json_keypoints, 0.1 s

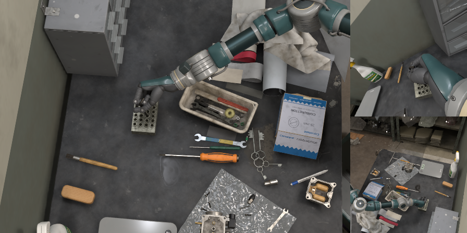R 626 -588 112, 85 40 -34, 40 -91 -6, 0, tips 16 65 110, 22 46 63, 5 41 64, -10 38 58, -21 38 54. Camera 851 -116 1602, -19 -26 -95, -77 64 -2
{"arm": {"points": [523.5, -636.5, 153.2, 621.5, -579.3, 112.6, 629.6, -597.6, 111.4], "thumb": [16.3, 65.1, 110.2], "index": [21.6, 45.7, 62.8], "middle": [5.0, 40.6, 63.9], "ring": [-9.6, 37.9, 58.3], "little": [-21.3, 37.7, 54.2]}}

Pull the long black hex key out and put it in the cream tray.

{"arm": {"points": [523.4, -636.6, 172.1, 621.2, -579.5, 131.1, 629.3, -597.8, 130.0], "thumb": [20.6, 85.0, 94.1], "index": [20.9, 41.9, 63.4], "middle": [5.0, 40.5, 64.0], "ring": [-9.5, 37.5, 58.8], "little": [-21.1, 37.7, 54.2]}}
